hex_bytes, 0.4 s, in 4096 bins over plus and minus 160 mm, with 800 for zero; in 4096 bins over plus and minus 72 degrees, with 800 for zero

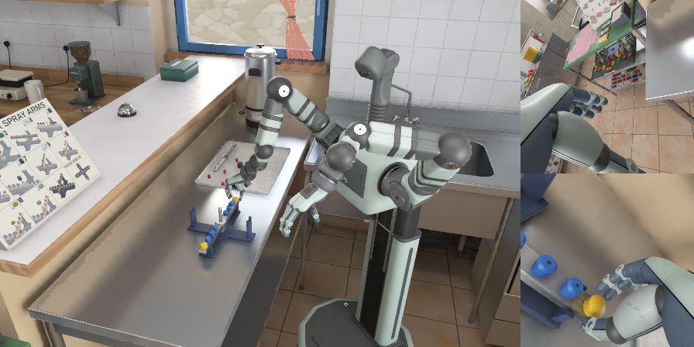R -100 934 1482, -1 100 0, -90 -1 44, 32, tips 12 17 105, 20 62 106, 5 62 105, -8 34 55. L 101 651 903, 0 100 0, 90 0 43, 81, tips 13 10 103, 18 -89 104, 3 -89 105, -11 -90 102. Base. Camera 1005, 0 49 87, 100 0 0

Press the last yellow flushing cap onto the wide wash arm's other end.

7FB92B7A57F48048009928008008008008008008008008008008008007FF8057FE800800800000800800800800800800800800800800800800800800800
